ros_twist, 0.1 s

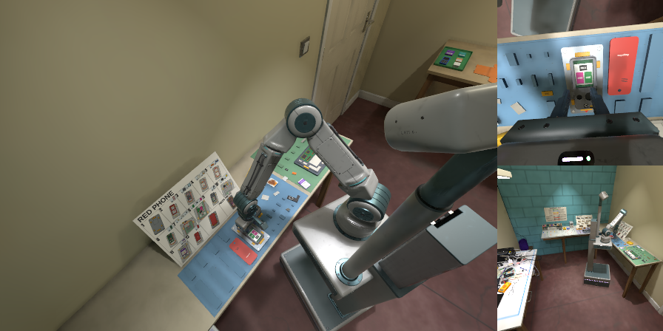R 259 373 57, 0 0 -100, -40 91 0, 38. Base. Camera -121 480 985, 58 -21 -79, -43 -90 -8

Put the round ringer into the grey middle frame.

twist: {linear: {x: 0.173, y: -0.167, z: 0.017}, angular: {x: 0.02, y: -0.13, z: 0.00}}
gripper: {position: 0.038}
cmd_vel: {linear: {x: 0.000, y: 0.000}, angular: {z: 0.00}}
